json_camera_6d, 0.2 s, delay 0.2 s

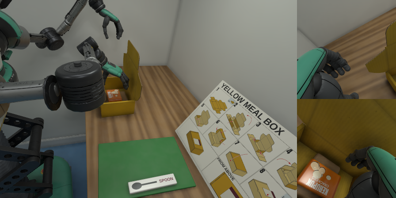R -167 -64 804, -13 81 58, 94 -9 34, 91, tips 15 -6 124, 21 99 126, 4 100 125, -13 101 122, -28 100 105. L -195 -341 910, -6 91 41, -94 9 -33, 45, tips 15 -16 124, 21 -77 125, 4 -77 125, -13 -77 122, -27 -79 109. Base. Camera 1350, 13 -81 -58
{"right": {"position": [-0.167, -0.064, 0.804], "rotation": [-0.324, -0.584, 0.744, 0.937, -0.093, 0.336], "gripper": 0.091, "thumb": [0.015, -0.006, 0.124], "index": [0.021, 0.099, 0.126], "middle": [0.004, 0.100, 0.125], "ring": [-0.013, 0.101, 0.122], "little": [-0.028, 0.100, 0.105]}, "left": {"position": [-0.195, -0.341, 0.910], "rotation": [0.334, 0.403, -0.852, -0.941, 0.085, -0.329], "gripper": 0.045, "thumb": [0.015, -0.016, 0.124], "index": [0.021, -0.077, 0.125], "middle": [0.004, -0.077, 0.125], "ring": [-0.013, -0.077, 0.122], "little": [-0.027, -0.079, 0.109]}, "base": [0.000, 0.000, 0.000]}

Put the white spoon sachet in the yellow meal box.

{"right": {"position": [-0.146, -0.014, 0.718], "rotation": [-0.472, -0.560, 0.681, 0.872, -0.182, 0.455], "gripper": 0.070, "thumb": [0.015, 0.002, 0.125], "index": [0.020, 0.091, 0.126], "middle": [0.004, 0.091, 0.125], "ring": [-0.012, 0.087, 0.122], "little": [-0.028, 0.088, 0.109]}, "left": {"position": [-0.195, -0.341, 0.909], "rotation": [0.334, 0.405, -0.851, -0.940, 0.085, -0.329], "gripper": 0.045, "thumb": [0.016, -0.017, 0.125], "index": [0.021, -0.076, 0.125], "middle": [0.004, -0.076, 0.125], "ring": [-0.013, -0.077, 0.122], "little": [-0.027, -0.079, 0.109]}, "base": [0.000, 0.000, 0.000]}
